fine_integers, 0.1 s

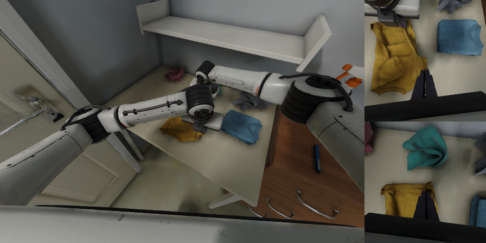R 674 -87 832, 39 -10 -92, -45 -89 -9, 2. L 450 -71 873, 33 -18 -93, -34 -94 6, 3. Base. Head 3 52. Camera 145 4 1308, 62 3 -78, 5 -100 0
67381,-8710,83153,29821,-7338,6388,216,44984,-7122,87317,29279,-4962,5391,310,0,0,0,527,8990

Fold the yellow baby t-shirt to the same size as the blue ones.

67471,-8823,83137,29810,-7348,6497,370,45579,-5974,87518,29173,-5924,5421,290,-18,2,4,544,8979
